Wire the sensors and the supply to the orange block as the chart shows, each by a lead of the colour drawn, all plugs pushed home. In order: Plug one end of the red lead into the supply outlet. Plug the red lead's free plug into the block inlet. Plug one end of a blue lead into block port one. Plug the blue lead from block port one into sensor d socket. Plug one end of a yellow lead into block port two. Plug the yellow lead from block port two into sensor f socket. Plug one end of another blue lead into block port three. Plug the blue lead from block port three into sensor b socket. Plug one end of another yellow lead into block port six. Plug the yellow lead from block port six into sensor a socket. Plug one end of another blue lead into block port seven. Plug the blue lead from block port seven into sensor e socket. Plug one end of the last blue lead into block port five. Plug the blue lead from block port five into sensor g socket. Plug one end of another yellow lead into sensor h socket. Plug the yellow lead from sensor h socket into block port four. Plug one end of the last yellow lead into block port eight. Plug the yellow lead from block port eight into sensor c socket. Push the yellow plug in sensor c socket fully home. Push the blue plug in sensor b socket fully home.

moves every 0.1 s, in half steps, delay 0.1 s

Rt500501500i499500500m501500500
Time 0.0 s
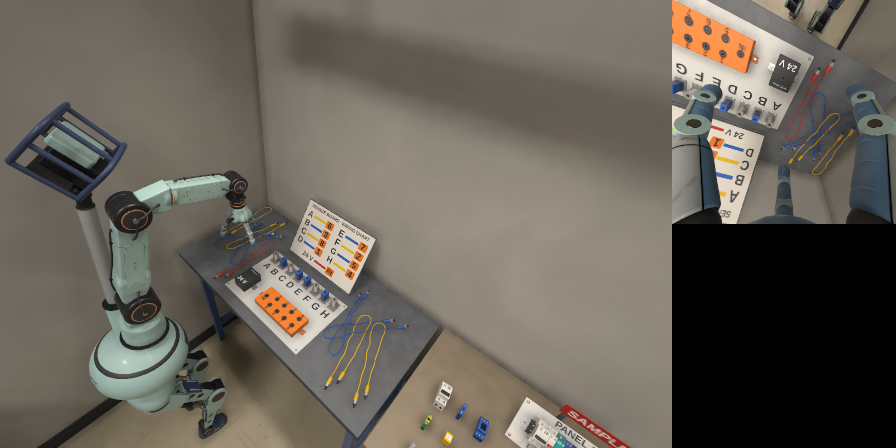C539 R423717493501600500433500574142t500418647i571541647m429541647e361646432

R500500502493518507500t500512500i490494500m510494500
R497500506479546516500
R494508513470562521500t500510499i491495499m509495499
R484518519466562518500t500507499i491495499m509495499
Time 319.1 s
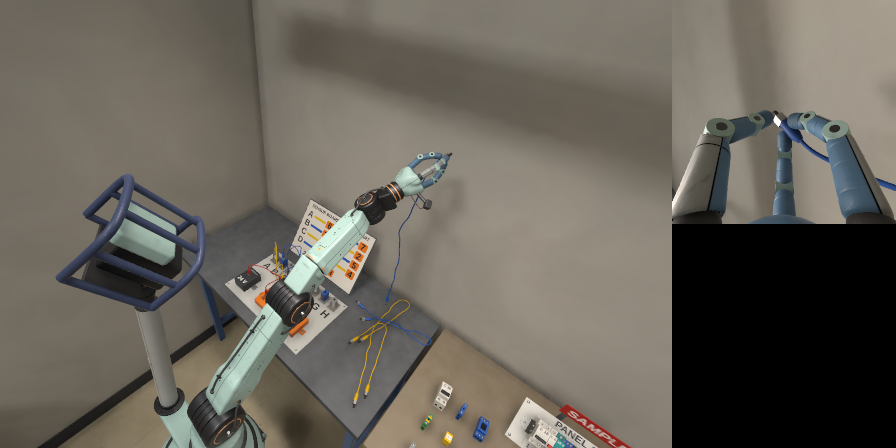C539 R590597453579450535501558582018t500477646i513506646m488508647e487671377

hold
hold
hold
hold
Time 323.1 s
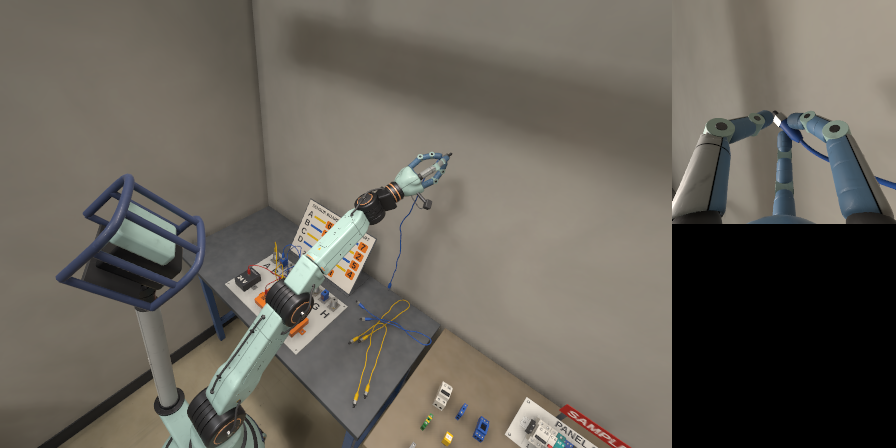C539 R590597453579450535501558582018t500477646i513506646m488508647e487671377

hold
hold
hold
hold
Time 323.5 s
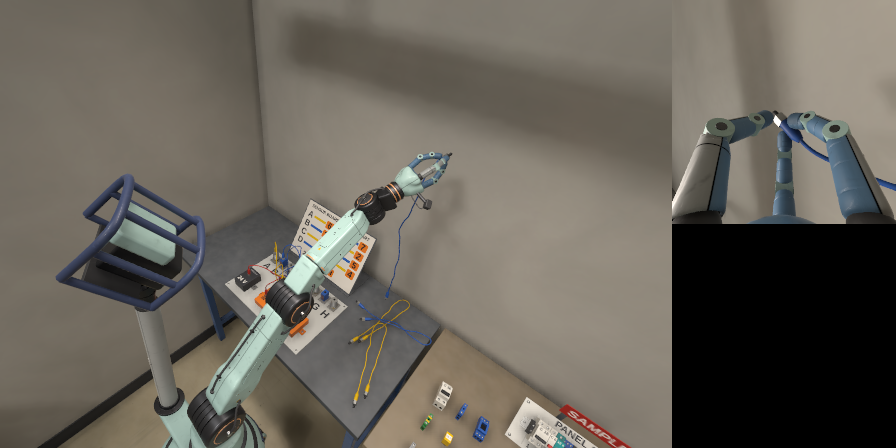C539 R590597453579450535501558582018t500477646i513506646m488508647e487671377

hold
hold
hold
R492500488515498509500
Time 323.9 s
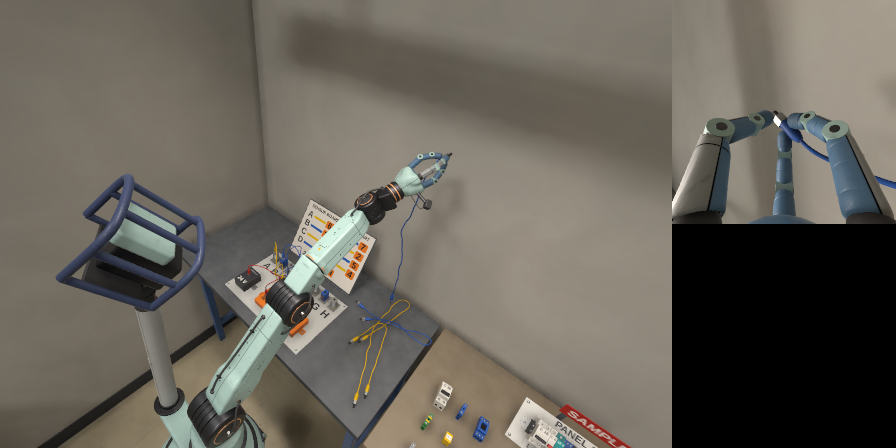C539 R590597453579450535501558582018t500477646i513506646m488508647e487671377

R484500477527498517500
R474500465527500517500
R470502454522500514500
R464502442518500513500
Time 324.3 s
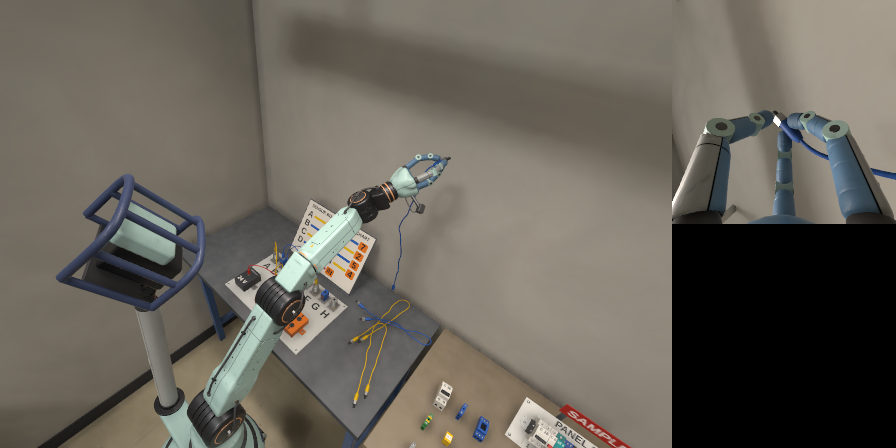C539 R585597445584454527494541591018t500477646i513506646m488508647e478662370

R461504436516500513500
R456504429516502511500
R453506424516502511500
R448506417516502513500
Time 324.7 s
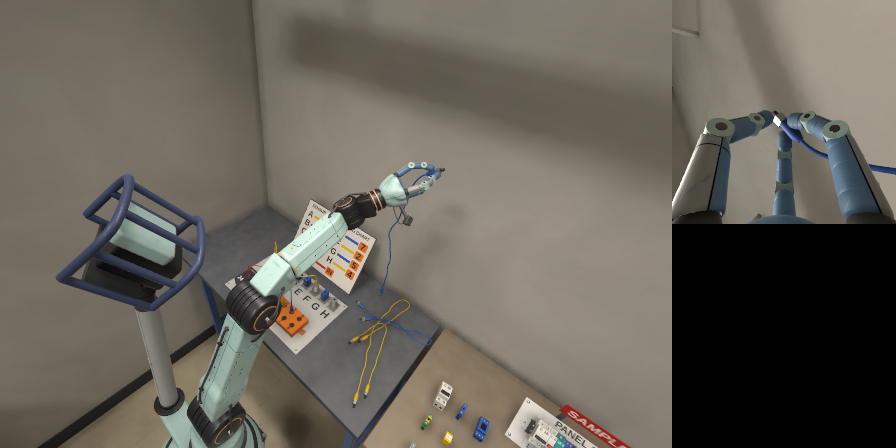C539 R577598432588457522491530595018t500477646i513506646m488508647e468653359

R445506411516502513500
R444506408516502513500
R444506408517502515500
R446506409521504516500
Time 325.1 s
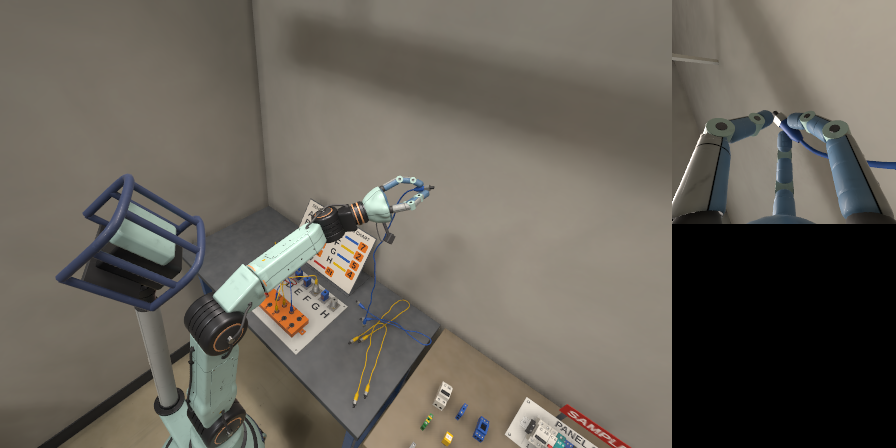C539 R565600412591463516489518598018t500477646i513506646m488508647e452645343

R447504413525506519500
R457500433528506524500
R472500456530508524500
R486512479521506516500
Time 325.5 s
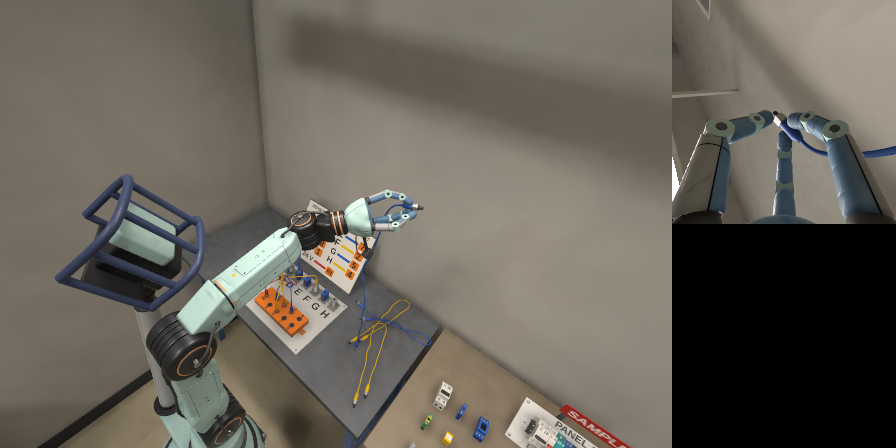C539 R554601394597476505493493600018t500477646i513506646m488508647e440644328

R497526495
R500540498
R500556498
R500578500
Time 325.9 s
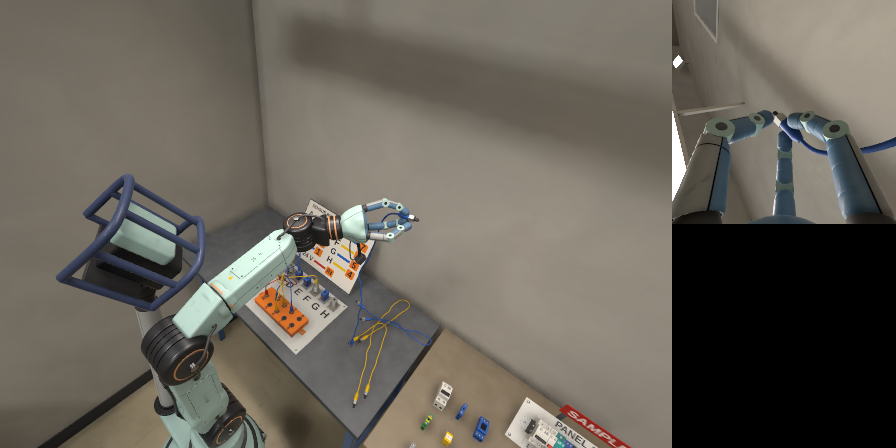C539 R554609393598479504494489599018t500477646i513506646m488508647e438644326

R500598502500502502500
R495608503497502504500
R491610504495500507500
R484606509486502522500
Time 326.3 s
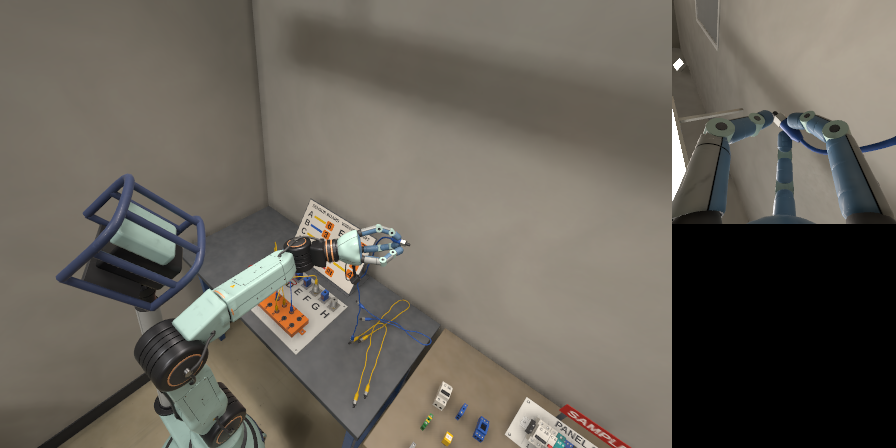C539 R553632394598481504495492599018t500477646i513506646m488508647e436644324

R475600514475504538500
R468590520467502547500
R463584524463500548500
R458578527463496548500
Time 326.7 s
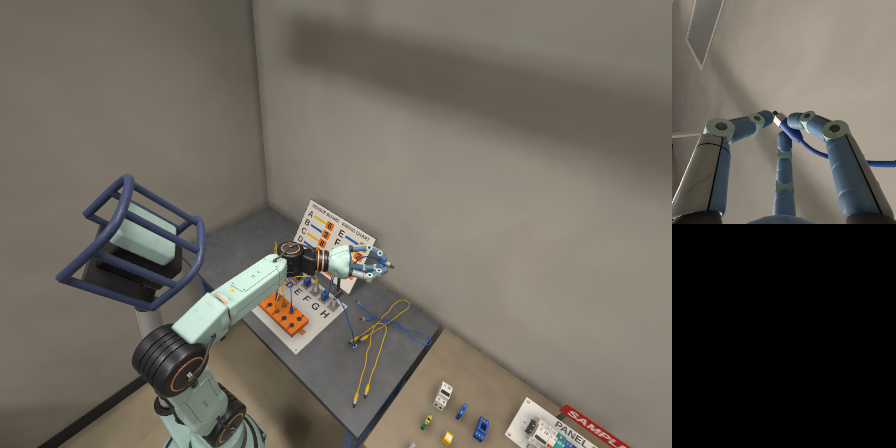C539 R546654397599512503496514599018t500477646i513506646m488508647e438644321

R454578530465494548500
R447580533467492547500
R445580534467490547500
R445582534467488547500
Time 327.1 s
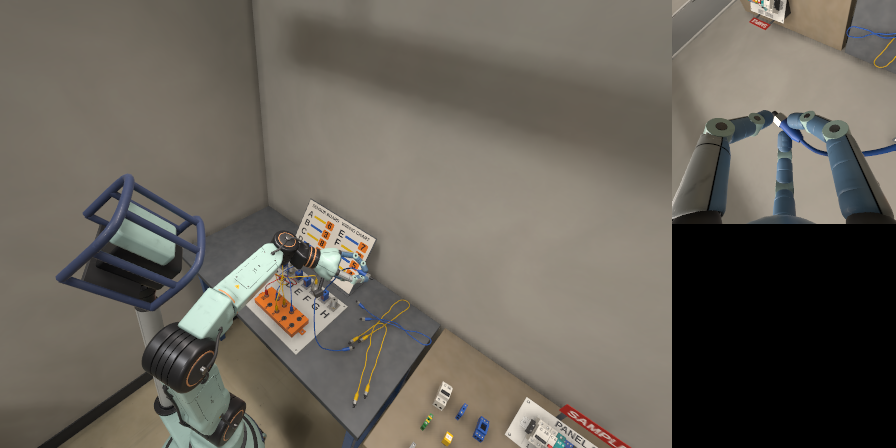C539 R534672404589545500481535592018t500477646i513506646m488508647e443644324

R444582536469486545500
R442582536471484546500
R442584536473482546500
R442584538476480544500
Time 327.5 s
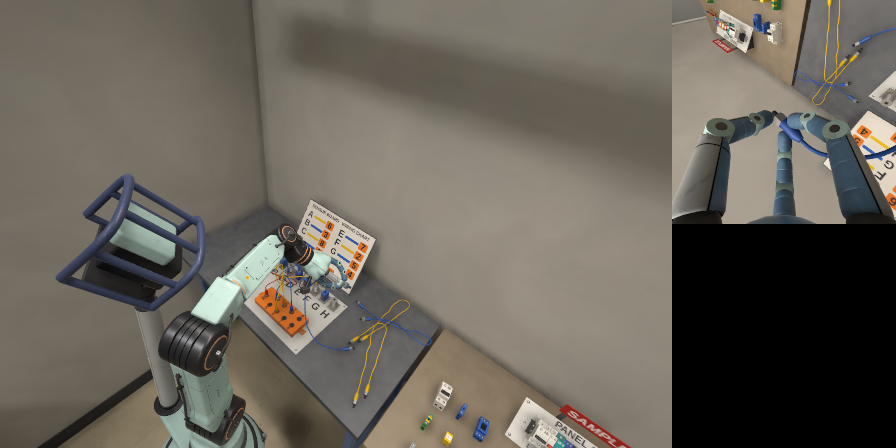C539 R521692412569572497457545578018t500477646i513506646m488508647e447644332

R442582536477480545500
R442584536479478547500
R444584536481478547500
R446584537485476546500
